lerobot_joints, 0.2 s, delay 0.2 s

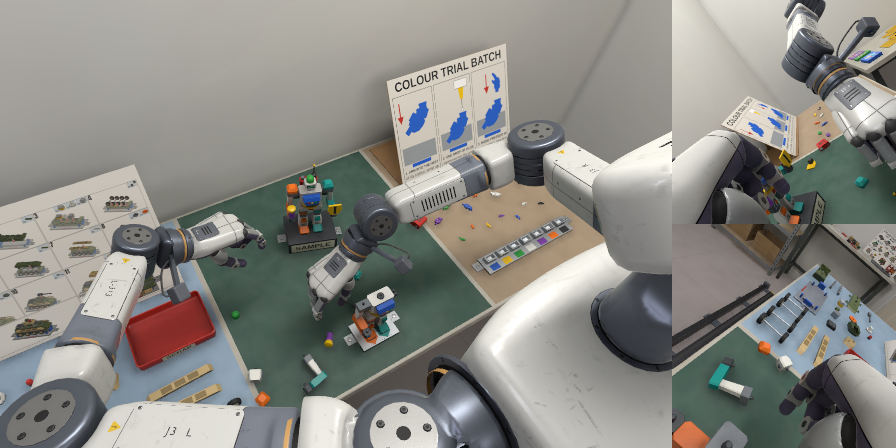R joints 71 19 -102 95 94 -38 -31, 404 94 117, -7 6 -100, -15 99 7, 25, tips 15 19 124, 15 75 125, 6 43 74, -10 40 66, -22 39 60. L joints 74 58 -94 83 -25 56 87, 534 203 223, 0 -47 -88, -10 88 -46, 20, tips 15 -22 125, 15 -72 125, 6 -43 74, -10 -40 66, -21 -39 60. Torso joints 805. Base. Camera 40 340 960, 51 -34 -79, -50 -87 5
{"right_j1.pos": 71.3, "right_j2.pos": 18.9, "right_j3.pos": -101.9, "right_j4.pos": 94.9, "right_j5.pos": 93.9, "right_j6.pos": -38.1, "right_j7.pos": -31.1, "right_grip.pos": 26, "right_thumb_x.pos": 14.6, "right_thumb_y.pos": 19.0, "right_thumb_z.pos": 124.1, "right_index_x.pos": 15.1, "right_index_y.pos": 75.4, "right_index_z.pos": 125.3, "right_middle_x.pos": 6.2, "right_middle_y.pos": 43.2, "right_middle_z.pos": 73.9, "right_ring_x.pos": -10.1, "right_ring_y.pos": 40.1, "right_ring_z.pos": 65.8, "right_little_x.pos": -21.8, "right_little_y.pos": 38.7, "right_little_z.pos": 59.9, "left_j1.pos": 74.0, "left_j2.pos": 58.2, "left_j3.pos": -94.2, "left_j4.pos": 83.1, "left_j5.pos": -24.9, "left_j6.pos": 55.5, "left_j7.pos": 87.1, "left_grip.pos": 21, "left_thumb_x.pos": 15.1, "left_thumb_y.pos": -22.2, "left_thumb_z.pos": 124.5, "left_index_x.pos": 14.9, "left_index_y.pos": -71.5, "left_index_z.pos": 125.3, "left_middle_x.pos": 6.2, "left_middle_y.pos": -43.0, "left_middle_z.pos": 73.6, "left_ring_x.pos": -9.8, "left_ring_y.pos": -40.2, "left_ring_z.pos": 66.2, "left_little_x.pos": -20.9, "left_little_y.pos": -39.1, "left_little_z.pos": 60.0, "t1.pos": 804.7, "forward.pos": 0.0, "left.pos": 0.0, "turn_left.pos": 0.0}

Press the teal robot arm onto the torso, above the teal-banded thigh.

{"right_j1.pos": 68.3, "right_j2.pos": 6.0, "right_j3.pos": -104.5, "right_j4.pos": 85.5, "right_j5.pos": 90.7, "right_j6.pos": -38.4, "right_j7.pos": -28.2, "right_grip.pos": 26, "right_thumb_x.pos": 14.7, "right_thumb_y.pos": 18.7, "right_thumb_z.pos": 124.1, "right_index_x.pos": 15.1, "right_index_y.pos": 75.4, "right_index_z.pos": 125.3, "right_middle_x.pos": 6.2, "right_middle_y.pos": 43.2, "right_middle_z.pos": 74.0, "right_ring_x.pos": -10.2, "right_ring_y.pos": 40.3, "right_ring_z.pos": 65.6, "right_little_x.pos": -21.3, "right_little_y.pos": 38.8, "right_little_z.pos": 59.4, "left_j1.pos": 73.3, "left_j2.pos": 58.7, "left_j3.pos": -92.2, "left_j4.pos": 82.9, "left_j5.pos": -23.3, "left_j6.pos": 55.2, "left_j7.pos": 84.2, "left_grip.pos": 21, "left_thumb_x.pos": 15.3, "left_thumb_y.pos": -21.5, "left_thumb_z.pos": 124.4, "left_index_x.pos": 15.3, "left_index_y.pos": -71.4, "left_index_z.pos": 125.7, "left_middle_x.pos": 6.1, "left_middle_y.pos": -43.1, "left_middle_z.pos": 73.9, "left_ring_x.pos": -9.9, "left_ring_y.pos": -40.5, "left_ring_z.pos": 65.9, "left_little_x.pos": -21.6, "left_little_y.pos": -39.2, "left_little_z.pos": 59.6, "t1.pos": 803.5, "forward.pos": -0.1, "left.pos": 0.1, "turn_left.pos": 0.0}
